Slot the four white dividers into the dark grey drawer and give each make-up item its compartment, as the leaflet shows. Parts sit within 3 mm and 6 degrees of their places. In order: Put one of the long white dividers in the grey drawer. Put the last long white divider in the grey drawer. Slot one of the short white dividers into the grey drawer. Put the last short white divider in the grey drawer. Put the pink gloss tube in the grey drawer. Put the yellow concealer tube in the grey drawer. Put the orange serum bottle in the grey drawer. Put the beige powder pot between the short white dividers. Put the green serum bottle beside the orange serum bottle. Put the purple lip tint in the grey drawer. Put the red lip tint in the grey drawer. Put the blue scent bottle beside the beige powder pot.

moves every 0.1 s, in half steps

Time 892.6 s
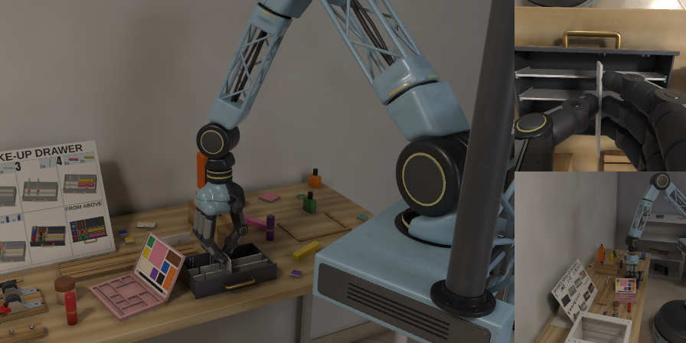C521 R483678573505600493410501455000t500488675i530509678m500509677r470510678e530505564

R501502499
R500502500
hold
R500502500
hold
R500502500
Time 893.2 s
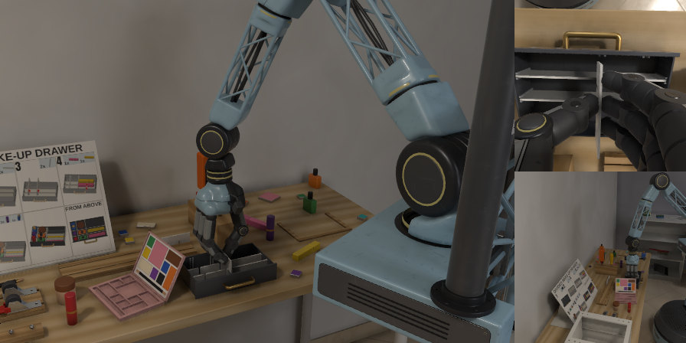C521 R483678573505600493410501455000t500488675i530509678m500509677r470509678e530506564

R499504501
hold
R500500500
hold
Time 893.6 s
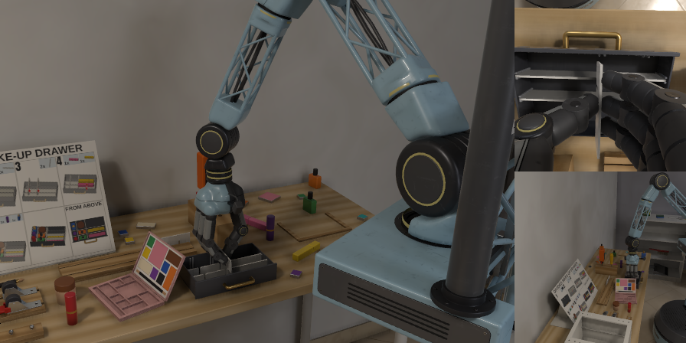C521 R483678573505600493410501455000t500488675i530509678m500509677r470509678e530506564

hold
hold
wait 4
R499502501
hold
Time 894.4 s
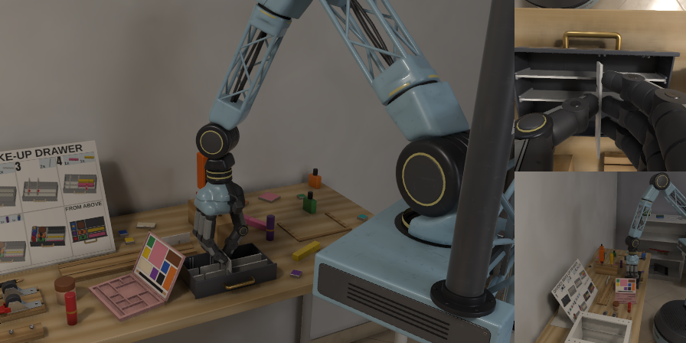C521 R483678573505600493410501455000t500488675i530509678m500509677r470509678e530506564

R499502501
hold
R500502500
R501502499
R501502496
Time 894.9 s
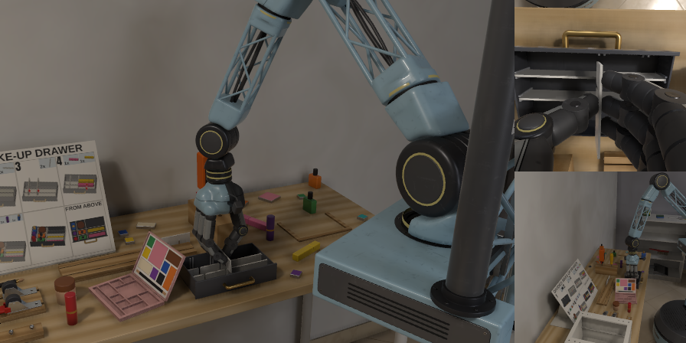C521 R483678573505600493410501455000t500488675i530509678m500509677r470509678e530506564

hold
R500502500
hold
hold
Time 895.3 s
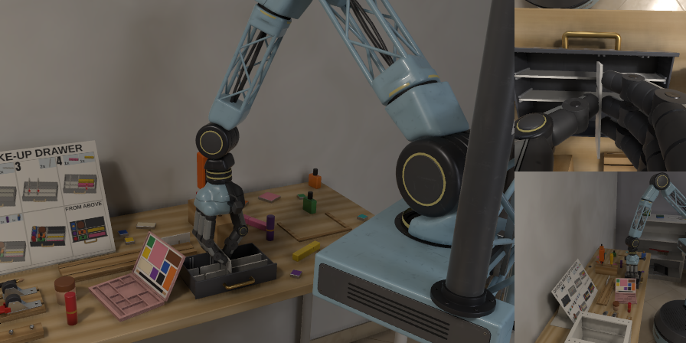C521 R483678573505600493410501455000t500488675i530509678m500509677r470509678e530506564

R500504500
R499506501
R499508501
R500500500
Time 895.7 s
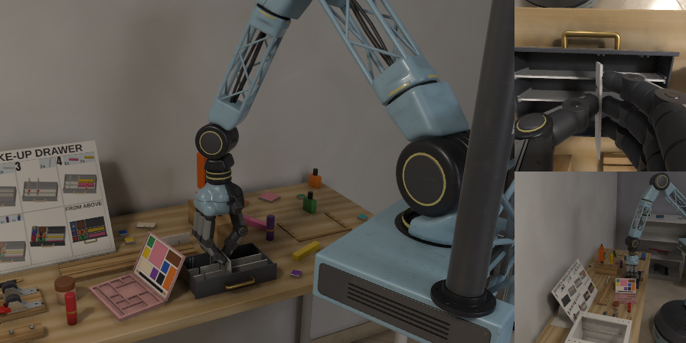C521 R483678573505600493410501455000t500488675i530509678m500509677r470509678e530506564

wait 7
R500502500
hold
hold
hold
hold
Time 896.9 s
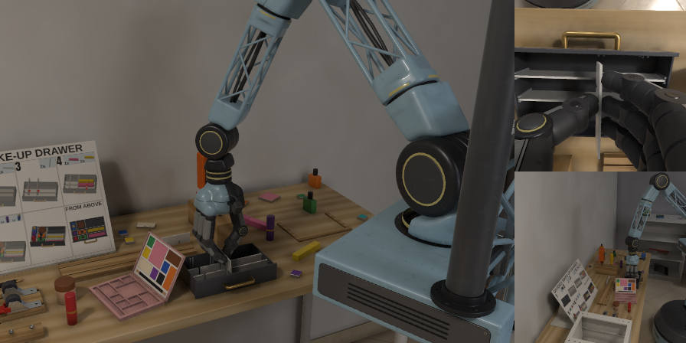C521 R483678573505600492410501455000t500488675i530509678m500509677r470510678e530506564

R501502501
hold
R501502501
hold
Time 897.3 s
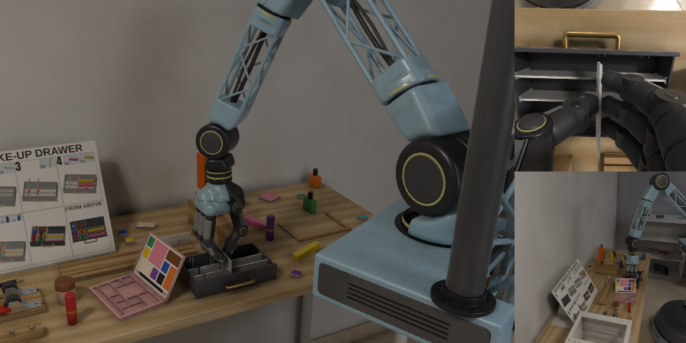C521 R483678573505600492410501455000t500488675i530509678m500509677r470510678e530506564

hold
R500504500
hold
R500506500
R500508500
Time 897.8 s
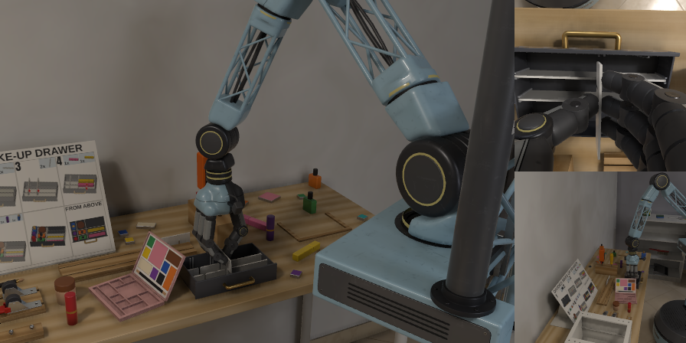C521 R483678573505600492410501455000t500488675i530508678m500509677r470510678e530506564

R500500500
hold
Rt500509496i500494498m500495498
hold
hold
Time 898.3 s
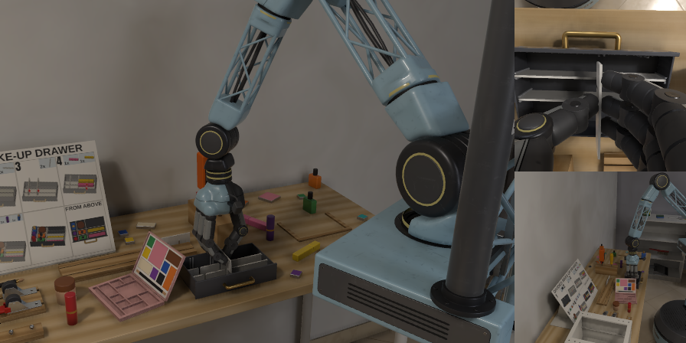C521 R483678573505600492410501455000t500488675i530509678m500509677r470510678e530506564

hold
R500498500
R500494500
R500492500
R500490500
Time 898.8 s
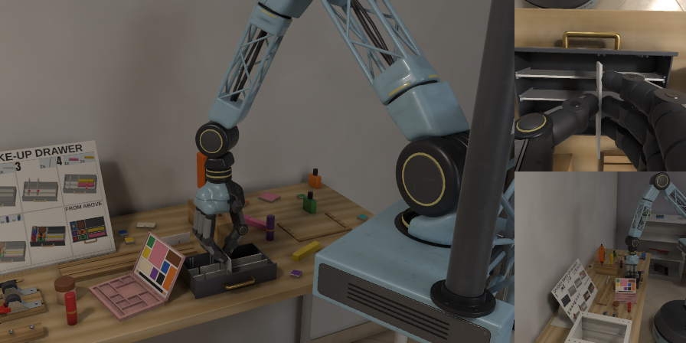C521 R483677573505600492410501455000t500488675i530509678m500509677r470510678e531505564

R500492500
R500494500
hold
hold
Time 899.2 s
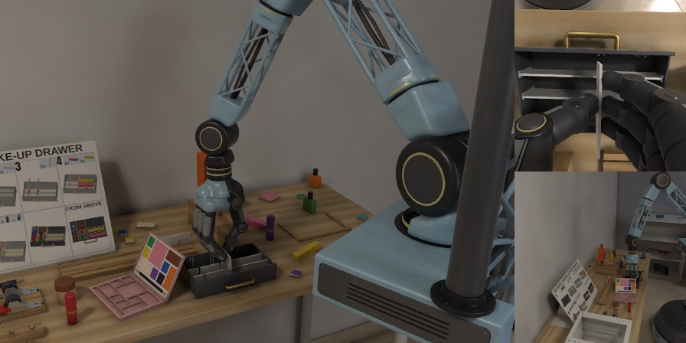C521 R483676573505600492410501455000t500488675i530509678m500509677r470510678e532505564

hold
R500502500
R500504500
R500506500
R501506501
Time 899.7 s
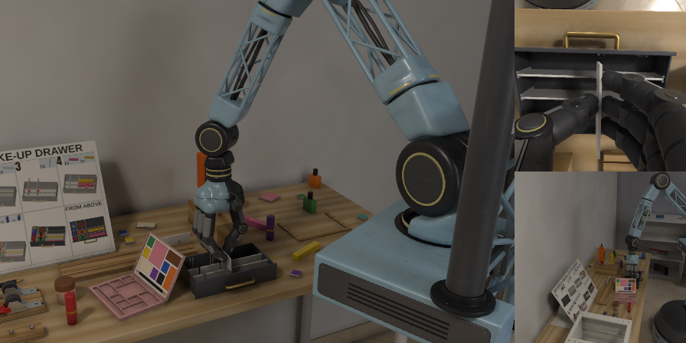C521 R483677573505600492410501455000t500488675i530509678m500509677r470510678e531505564

R500506500
R500504500
R500504500
R500504500
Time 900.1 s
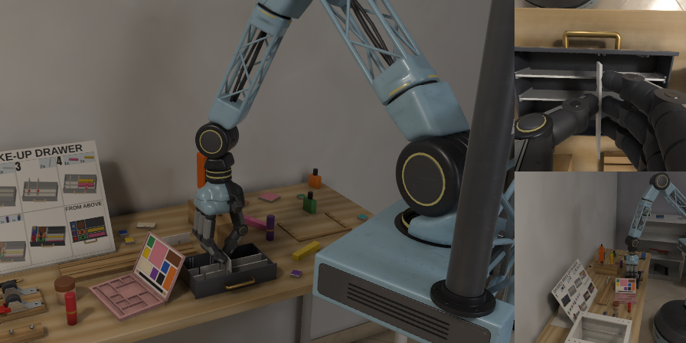C521 R483678573505600492410501455000t500488675i530509678m500509677r470510678e531506564

R500504500
R500504500
R500506500
R500500500
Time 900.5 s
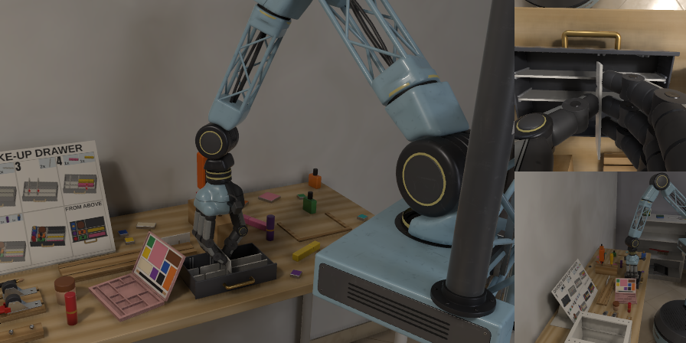C521 R483678573505600492410501455000t500488675i530509678m500509677r470510678e530506565

hold
hold
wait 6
R499502499
hold
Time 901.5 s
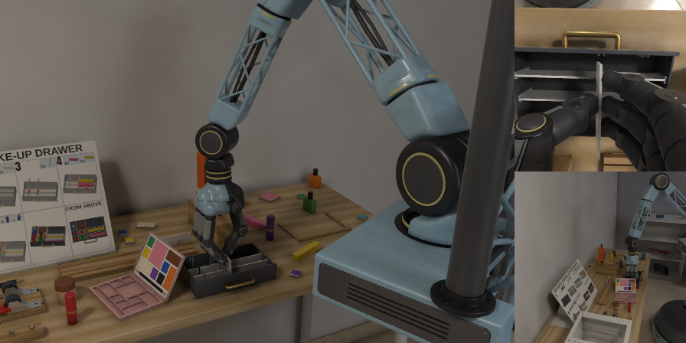C521 R483678573505600492410501455000t500488675i530509678m500509677r470510678e530506564

R500502500
R501502501
hold
R503502500
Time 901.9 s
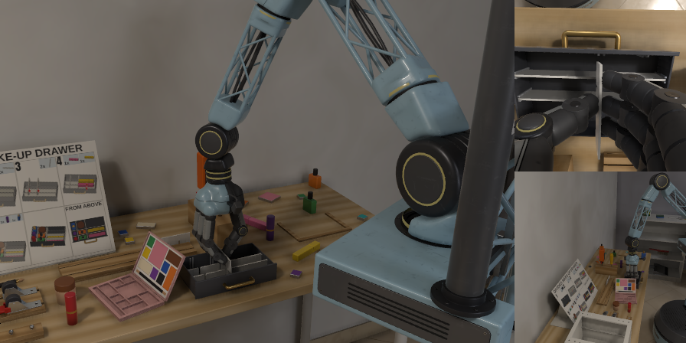C521 R483678573505600492410501455000t500488675i530509678m500509677r470510678e530506565

hold
hold
hold
R500504500
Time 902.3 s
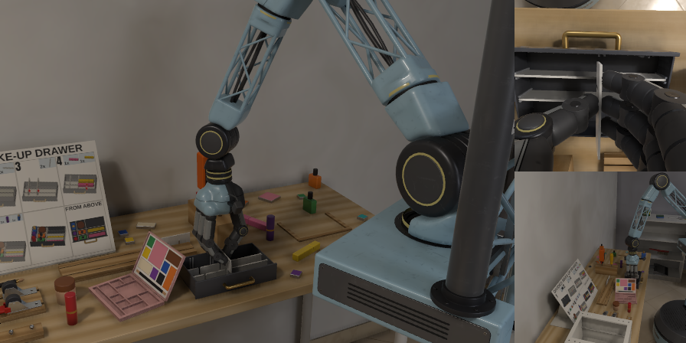C521 R483678573505600492410501455000t500488675i530509678m500509677r470510678e530506565

hold
R500506500
R500512500
R500500500
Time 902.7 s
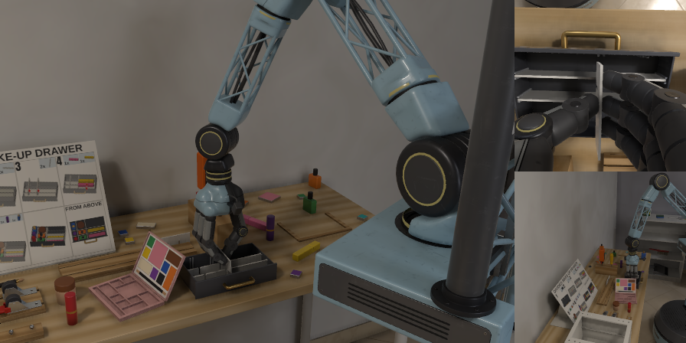C521 R483679573505600492410501455000t500488675i530509678m500509677r470510678e530506565

hold
hold
hold
hold
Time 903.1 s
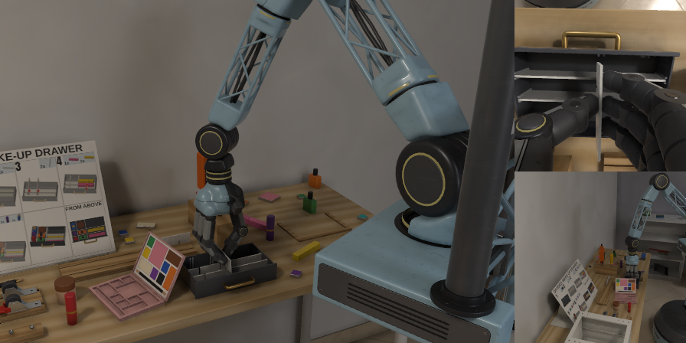C521 R483678573505600492410501455000t500488675i530509678m500509677r470510678e530506565

hold
hold
hold
R500500503
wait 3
R500500497
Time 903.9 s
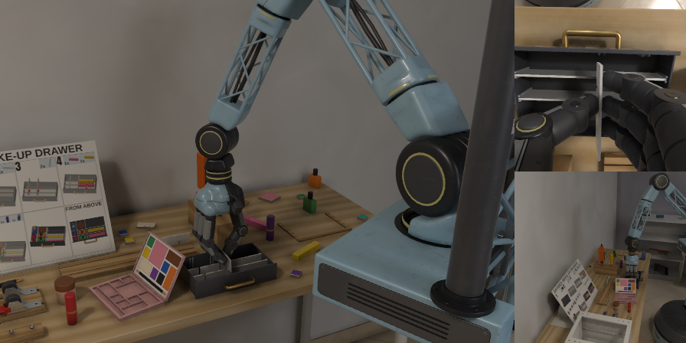C521 R483678574505600492410501455000t500488675i530509678m500509677r470510678e530506565

hold
R501500499
R501500499
hold
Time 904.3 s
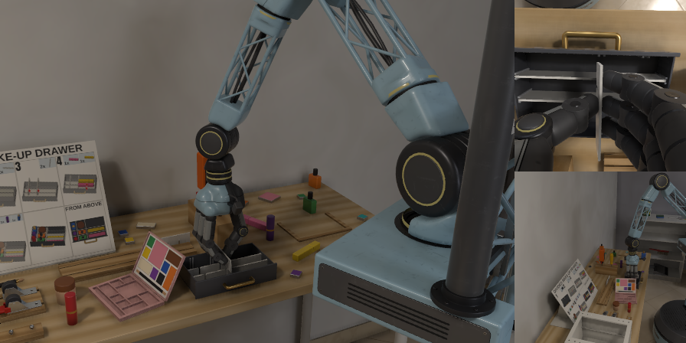C521 R483678573505600492410501455000t500488675i530509678m500509677r470510678e530506565

hold
R499502501i500493497m500496499r500494497
hold
R500504500
R500508500
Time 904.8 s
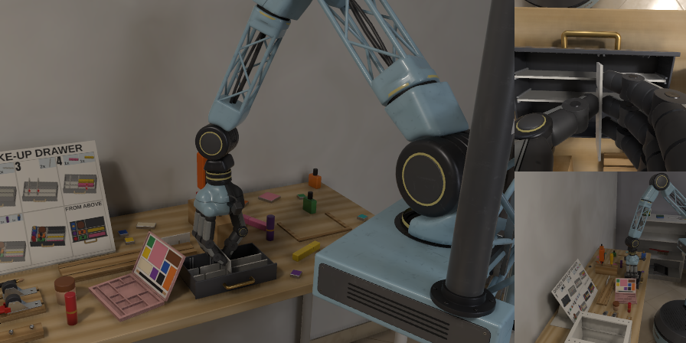C521 R483679573505600492410501455000t500488675i530509678m500509677r470510678e530506565

R500512500
R500500500
hold
hold
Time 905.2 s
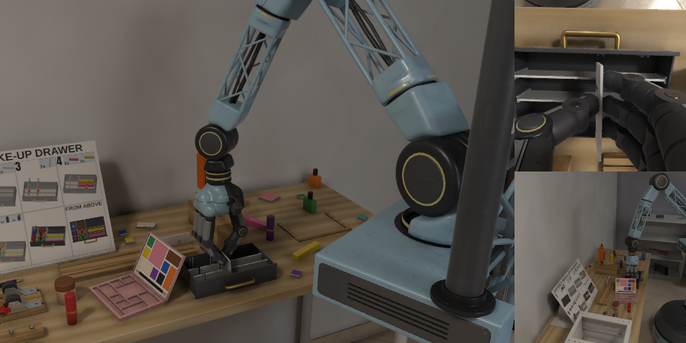C521 R483679573505600492410501456000t500488675i530509678m500510678r470510677e530507565

hold
hold
hold
R501494501
R501488501
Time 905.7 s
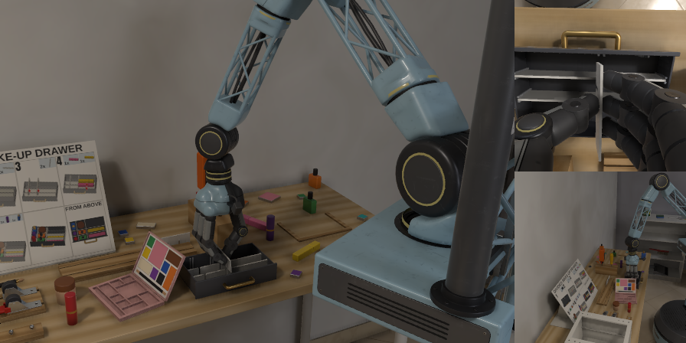C521 R483678573505600492410501455000t500488675i530509678m500510678r470510677e530506565

R500486500t500508497m500494498
R500486500
R500488500
R500490500
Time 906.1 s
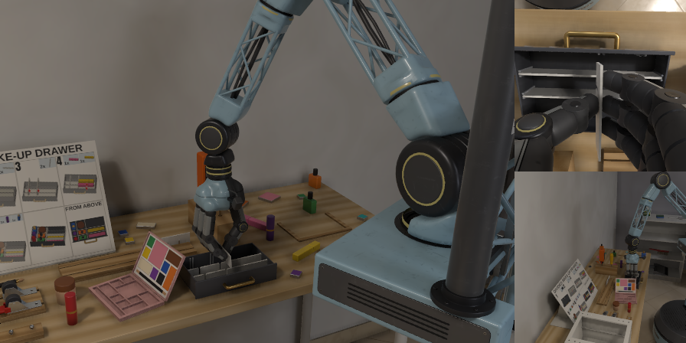C521 R483675573505600492410501455000t500488675i530509678m500509678r470510677e532504564

hold
R500500500
hold
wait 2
R499506507480502489500e510532545
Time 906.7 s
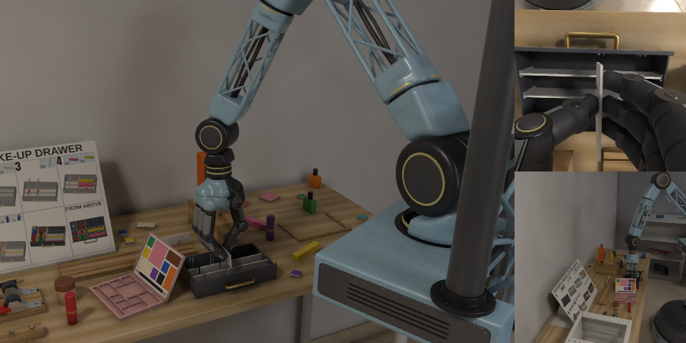C521 R483675573505600492410501455000t500488675i530509678m500509678r470510677e532504563

R498510511463504481500
R498514511468502487500
R500510503
hold
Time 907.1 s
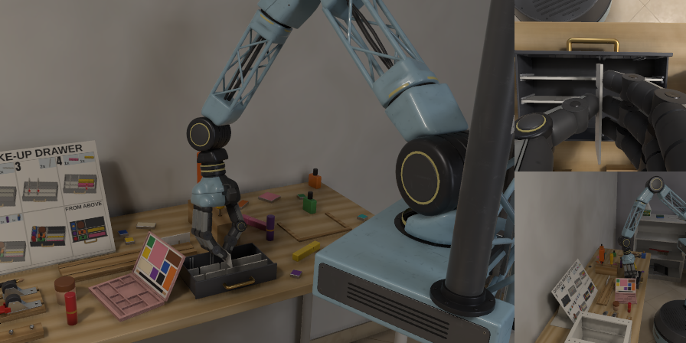C521 R483677575513596474410501456000t500488675i530509678m500509678r470509677e534513575

hold
hold
Ri500492497m500494497r500495499
hold
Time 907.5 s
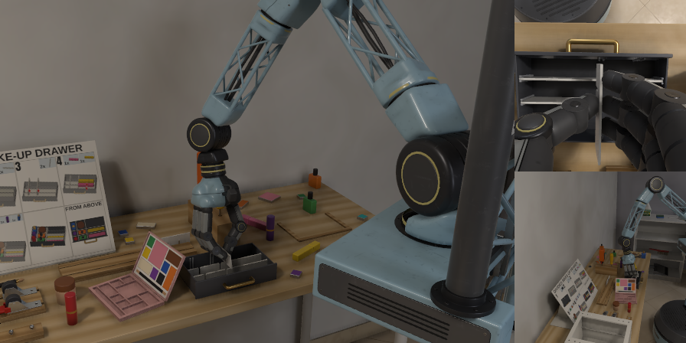C521 R483677574513596475410501456000t500488675i530509678m500509678r470509677e534514575

R501502496
R503504491
R503504491
hold
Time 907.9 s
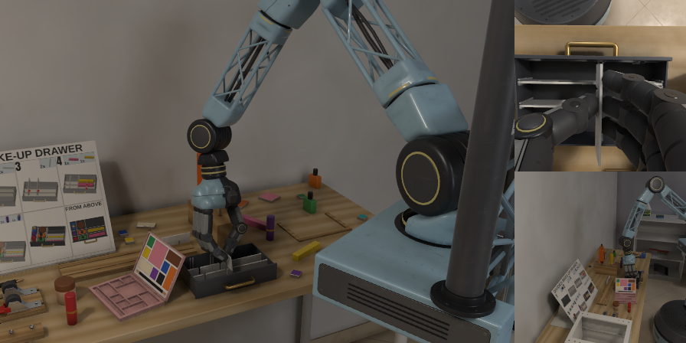C521 R483678573513596475410501456000t500488675i530509678m500509677r470509678e534513575

hold
hold
R500500497500498497500
hold
R500500497501500499500
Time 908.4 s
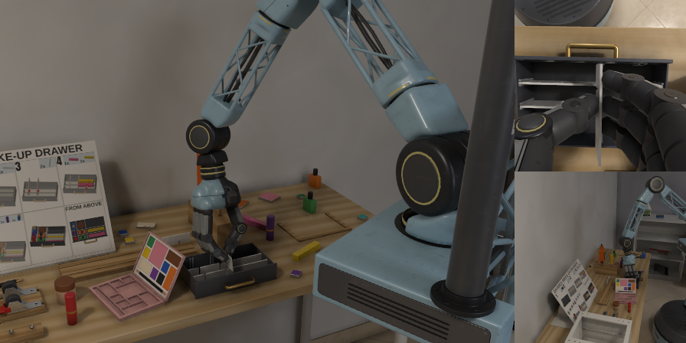C521 R483677573514596475410502456000t500488675i530509678m500509677r470509678e533513574

R500502500
R500502500
hold
hold
R503500500
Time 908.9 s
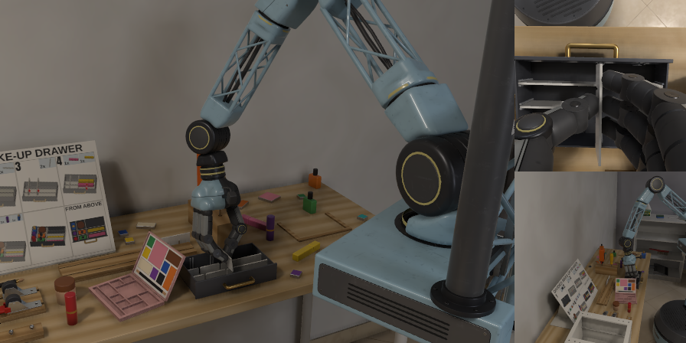C521 R483678573514596476410502456000t500488675i530509678m500509677r470509678e533513574

R503498500500502500500
hold
R501502499
hold
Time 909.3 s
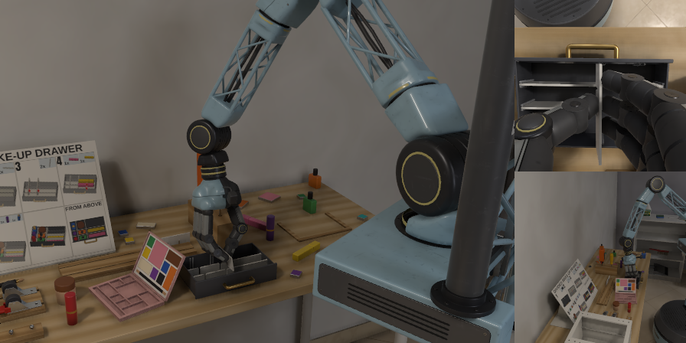C521 R484678573514596476410502457000t500488675i530508678m500509677r470510678e533513574

hold
hold
R499500504497500500500
R497498506497502500500
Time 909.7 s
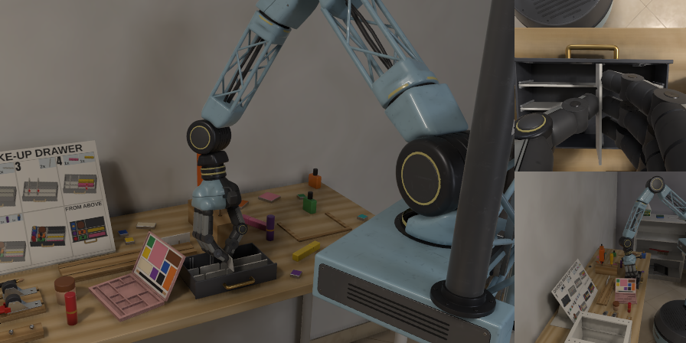C521 R484678572514596475410502457000t500488675i530508678m500509677r470510678e533513574

R497500506
R497502503
hold
hold
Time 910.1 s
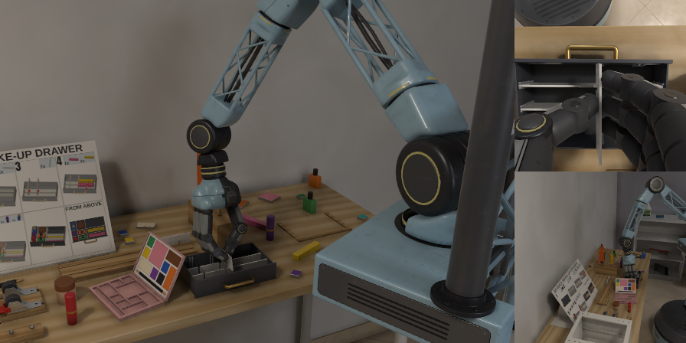C521 R483678573514596474409502458000t500488675i530508678m500509677r470510678e534514575

hold
R499502501
R499504501
R497504503
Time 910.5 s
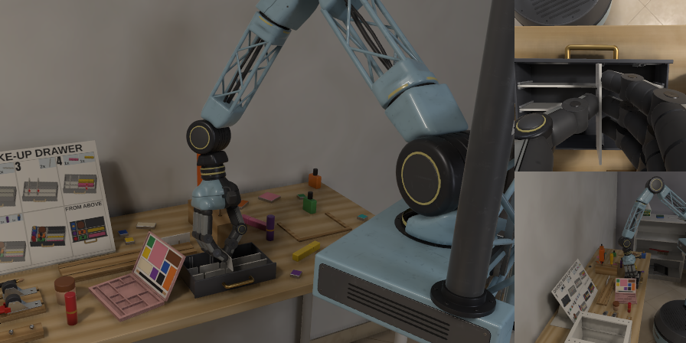C521 R483678573514596474409502458000t500488675i530508678m500509677r470510678e533514575

R499498501
hold
hold
hold
hold
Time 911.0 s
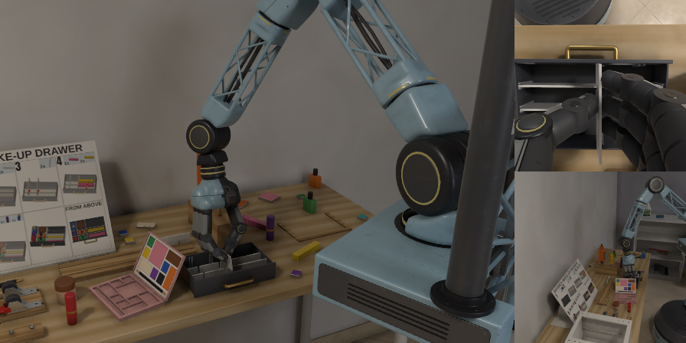C521 R483678574514596474409502458000t500488675i530508678m500509677r470510678e533514575

hold
R500500500
R499502501
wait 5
R501500499
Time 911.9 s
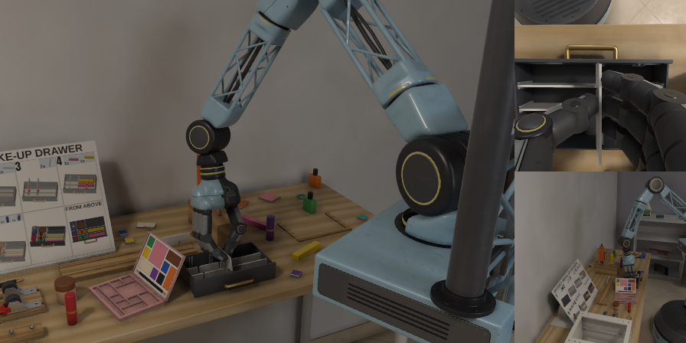C521 R483678574514596474409502458000t500488675i530508678m500509677r470510678e533514575

hold
hold
R500502500
hold
R499502501
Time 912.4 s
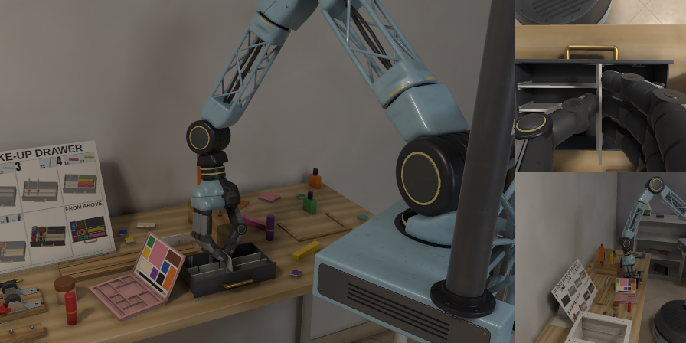C521 R483678573514596474409502458000t500488675i530508678m500509677r470510678e533514575

hold
R500504500
R501506501
R500506503
R500506503
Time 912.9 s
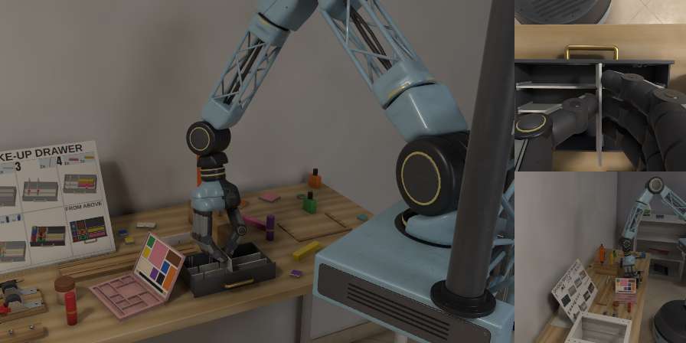C521 R483679573514596475410502457000t500488675i530508678m500509677r470509678e533515575

R499506501
R499506501
R500506503
R500500500
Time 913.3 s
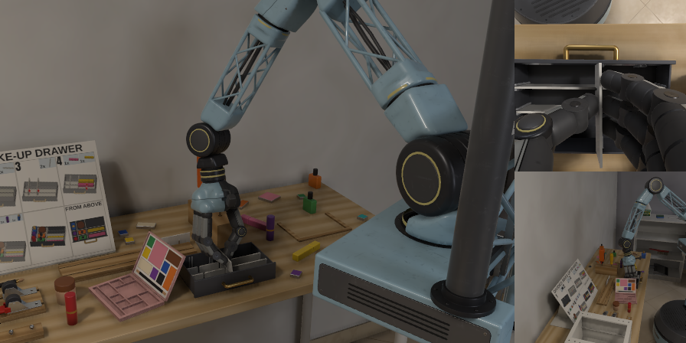C521 R483680573514596475410502457000t500488675i530508678m500509677r470509678e532515576

R499498501
hold
hold
hold
hold
